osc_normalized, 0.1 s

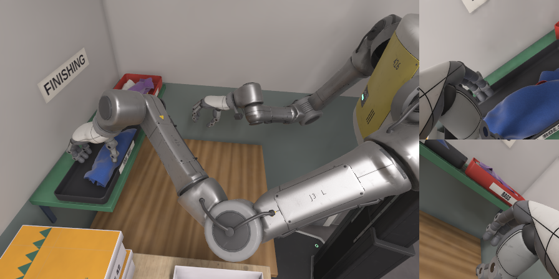R 622 -81 295, 34 -2 -94, 94 2 34, 39, tips 14 23 134, 25 78 135, 7 79 135, -11 79 131. L 795 292 390, 6 -6 -100, -98 -19 -5, 66, tips 12 -9 134, 25 -91 136, 7 -91 136, -12 -91 131. Base. Camera 363 647 885, 22 -71 -66, -94 -33 4

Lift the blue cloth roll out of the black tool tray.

[0.000, 0.000, 0.000, 0.000, 0.000, 0.000, 0.25, 0.000, 0.000, 0.000, 0.000, 0.000, 0.000, 0.000, 0.000, 0.000, 0.000, 0.000, 0.000, 0.004, 0.001, -0.024, 0.000, 0.004, 0.007, -0.22, 0.001, -0.008, 0.000, 0.000, 0.000, 0.000, 0.000, 0.000, 0.000, 0.000, 0.000, 0.000, 0.000, 0.000, 0.000]
